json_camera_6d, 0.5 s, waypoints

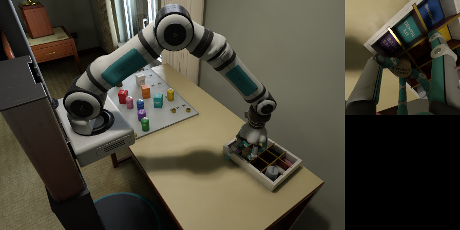R 313 150 959, 0 77 64, 60 51 -61, 36, tips 0 -26 146, 89 -29 145, 16 21 146, -15 21 146, -89 -29 145. Base. Camera 799, 0 -77 -64
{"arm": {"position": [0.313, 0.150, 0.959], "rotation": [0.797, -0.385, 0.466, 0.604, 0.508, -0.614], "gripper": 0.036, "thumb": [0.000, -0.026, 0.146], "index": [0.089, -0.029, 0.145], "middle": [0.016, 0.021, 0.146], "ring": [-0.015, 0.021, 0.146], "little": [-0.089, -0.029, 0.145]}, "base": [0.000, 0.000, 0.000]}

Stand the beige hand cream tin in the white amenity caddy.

{"arm": {"position": [0.314, 0.154, 0.960], "rotation": [0.797, -0.386, 0.466, 0.604, 0.508, -0.614], "gripper": 0.021, "thumb": [0.000, -0.011, 0.138], "index": [0.089, -0.029, 0.146], "middle": [0.007, 0.010, 0.140], "ring": [-0.007, 0.008, 0.140], "little": [-0.089, -0.029, 0.145]}, "base": [0.000, 0.000, 0.000]}
